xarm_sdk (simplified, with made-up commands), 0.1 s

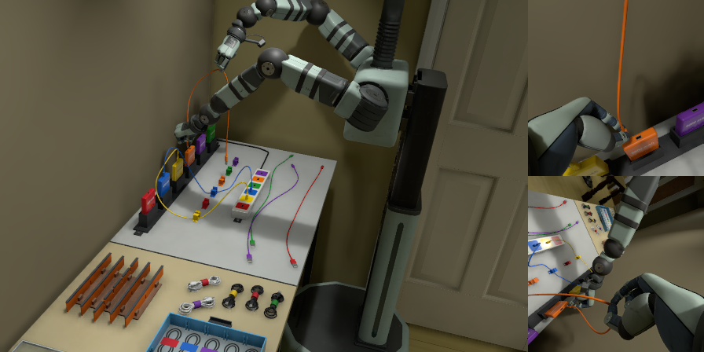R 574 -5 391, 34 0 -94, 2 100 0, 0, tips 14 33 91, 16 44 92, 5 38 53, -8 36 47. L 662 61 142, 4 -47 -88, -99 -12 1, 0, tips 13 -30 105, 14 -44 106, 6 -38 54, -8 -36 48. Base. Camera 52 1710 945, 17 -87 -46, -97 -24 10
right.set_servo_cartesian([573.7, -5.1, 391.4, 179.9, 19.8, 178.9])
right.set_gripper_position(0)
right.move_thumb(14.3, 32.8, 90.8)
right.move_index(16.1, 44.1, 91.9)
right.move_middle(5.4, 37.6, 52.6)
right.move_ring(-8.4, 35.8, 46.9)
left.set_servo_cartesian([662.3, 61.1, 141.6, 179.2, -27.9, -83.0])
left.set_gripper_position(0)
left.move_thumb(12.8, -30.0, 104.6)
left.move_index(13.8, -44.2, 105.8)
left.move_middle(5.7, -37.5, 54.3)
left.move_ring(-8.5, -35.7, 48.2)
base.move(0.0, 0.0, 0.0)

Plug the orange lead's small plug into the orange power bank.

right.set_servo_cartesian([573.5, -4.9, 391.5, 179.9, 19.8, 178.9])
right.move_thumb(15.8, 40.4, 86.9)
right.move_index(17.3, 36.9, 87.6)
right.move_middle(5.4, 37.3, 52.9)
right.move_ring(-8.3, 35.8, 46.8)
left.set_servo_cartesian([661.9, 55.5, 140.8, 180.7, -28.2, -84.2])
left.move_thumb(13.8, -37.4, 102.4)
left.move_index(14.8, -36.2, 103.6)
left.move_middle(5.7, -37.5, 54.2)
left.move_ring(-8.4, -35.3, 48.6)
base.move(-0.1, 0.1, 0.0)
